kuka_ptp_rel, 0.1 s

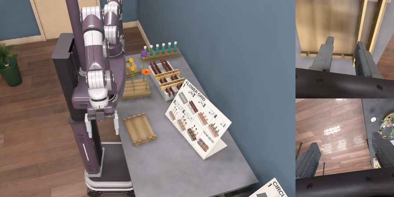R joints 82 -18 16 121 0 41 0, 102 -497 575, 5 -35 -94, 99 14 0, 94. L joints 88 68 16 95 3 1 16, 70 534 118, 0 -1 -100, -96 -29 0, 40. Torso joints 889. Base. Camera 275 -1140 1442, 0 69 -72, 100 0 0

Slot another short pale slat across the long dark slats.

R: PTP_REL {A1 -0.05, A2 0.01, A3 0.00, A4 0.00, A5 -0.04, A6 0.00, A7 0.07}
L: PTP_REL {A1 1.85, A2 0.54, A3 0.15, A4 -0.09, A5 -1.91, A6 -0.76, A7 1.93}
